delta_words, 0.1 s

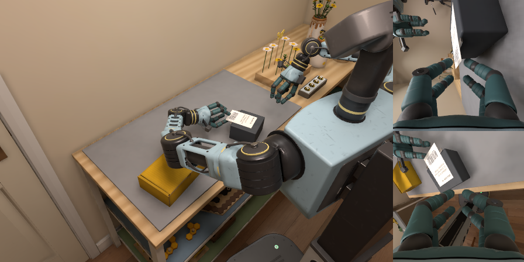R 331 667 903, -41 88 -23, 77 47 42, 12, tips 18 -14 131, 19 14 131, -19 14 131, -19 -14 131. L 121 759 908, 91 20 36, -19 98 -7, 18, tips 18 17 131, 19 -17 131, -19 -17 131, -19 17 131. Base. Camera 846, 0 69 73, 100 0 0

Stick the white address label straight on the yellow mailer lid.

R right 0 open 1t500500500i500500500m500500500r500500500 L right 11 away 5 tipaway 0 close 9t500495500i500505500m500505500r500494500 B500500500
